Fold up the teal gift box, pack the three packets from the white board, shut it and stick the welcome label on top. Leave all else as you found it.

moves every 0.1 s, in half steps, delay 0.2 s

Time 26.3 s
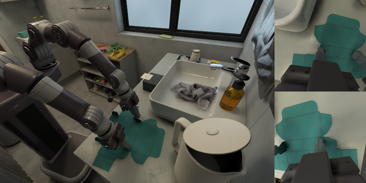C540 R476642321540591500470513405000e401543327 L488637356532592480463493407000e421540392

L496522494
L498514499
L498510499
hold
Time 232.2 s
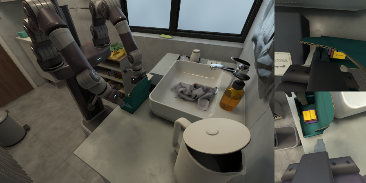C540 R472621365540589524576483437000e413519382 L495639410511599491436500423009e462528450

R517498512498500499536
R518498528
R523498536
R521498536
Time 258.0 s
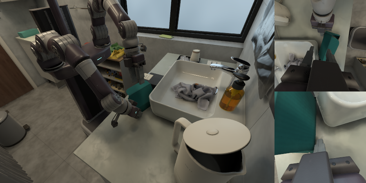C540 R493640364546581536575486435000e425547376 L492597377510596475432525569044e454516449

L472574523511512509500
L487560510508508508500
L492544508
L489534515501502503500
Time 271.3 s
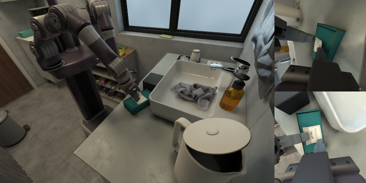C540 R491626378530595512561490422000e426526395 L488631390549562438462579548000e449530448

R504528506 L499496502
R497520503 L497492503
L497492503500500500514
hold
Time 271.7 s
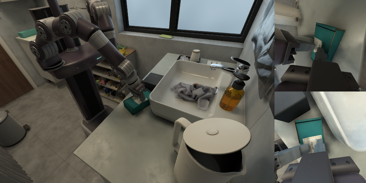C540 R497631383531594511561490422000e431531397 L488631390549562438462579548000e449530448

hold
hold
L495494507
L488486517
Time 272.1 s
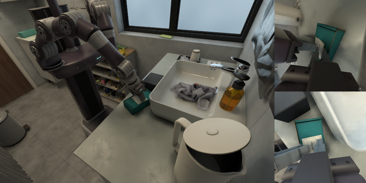C540 R497631383531594511561489422000e431532397 L488630391549561438462579548014e449530449

R496510505 L482476531
R495496507e502502501 L481468548e479468552
R488490517e496482509 L490462557501496503500e477464568
R478490530 L507456558507488505500
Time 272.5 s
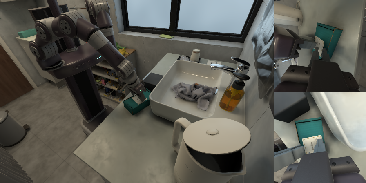C540 R497631383531594511561489422000e431532397 L485627394549562438462579548014e447526451

R478500530 L521450551508482508508
R486522516 L526456546509480508500
R496514505 L529456543511480509517
R496494505 L529456543511480509500
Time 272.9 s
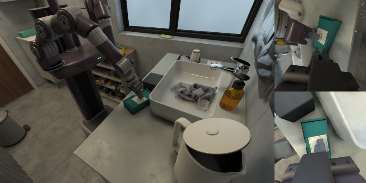C540 R494631387531594511561490422000e430528399 L486619405551565443456576548014e444518463

R490484513 L524464535508484508526
R482482525 L511480520
R480498526
R486524516
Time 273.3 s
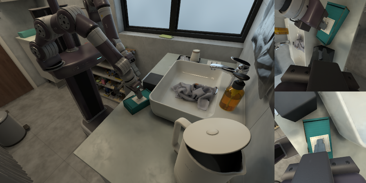C540 R493630389531595512561490422000e429527400 L492611414553572455445570546026e443509469

R494530504
R497518501
R497502501
R497480501
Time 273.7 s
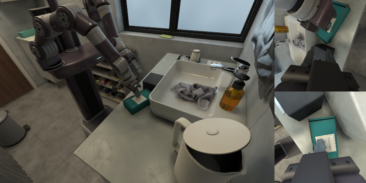C540 R491632392531594511561489422000e429526401 L492610415553572455445570546040e443508469

R485456494
R461438480
R440436472498500499514
R436438467
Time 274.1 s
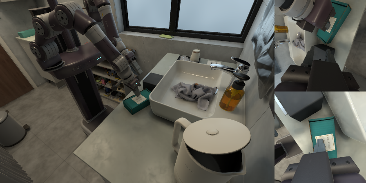C540 R489626391531595512561490422000e424520401 L492610414553572455445569546040e443508470

R440442467499500502516
R444446469
R455458478502500501512
R476478490
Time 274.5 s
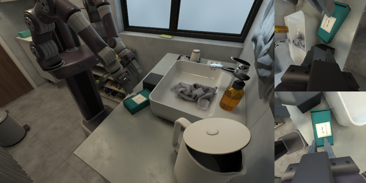C540 R477614384531594511561489422028e413509400 L492610414553572455445570546040e443508470

R493494497
R498498499499500502500
R499498502
hold
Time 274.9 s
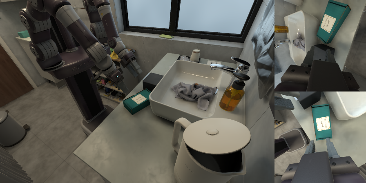C540 R472610382531594512561490422040e411507399 L492610414553572455445570546040e443508470

hold
hold
hold
hold
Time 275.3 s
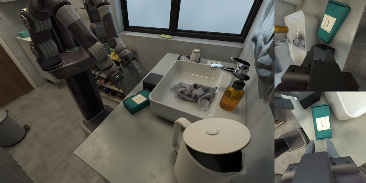C540 R472610382530595511561490421040e411507400 L492610414553572455445570546040e443508470

hold
hold
hold
hold
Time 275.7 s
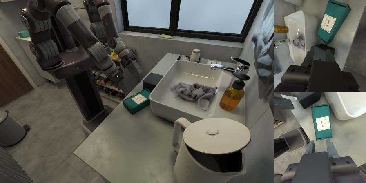C540 R472610382530595511561490422040e411507400 L492610414553572455445570546040e443508470

hold
hold
hold
hold
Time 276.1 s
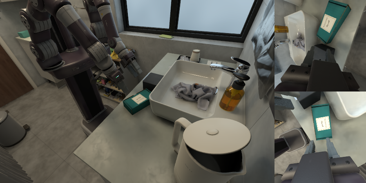C540 R472610382530595511561490422040e411507400 L492610414553572455445570546040e443508470

done
